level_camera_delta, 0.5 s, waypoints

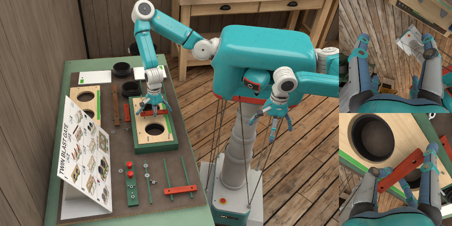R -51 1038 1170, 0 100 0, -17 0 99, 21, tips 0 -17 123, 82 0 120, 0 18 123, -79 0 120. L 399 841 881, 0 100 0, -98 0 19, 126, tips 0 73 123, 73 0 123, 0 -73 123, -73 0 123. Base. Camera 1135, 1 67 75, 100 -2 0

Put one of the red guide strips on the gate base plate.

R500505500500500500485t500507497i504500497m500490495r500500500 L500500500 B500500500
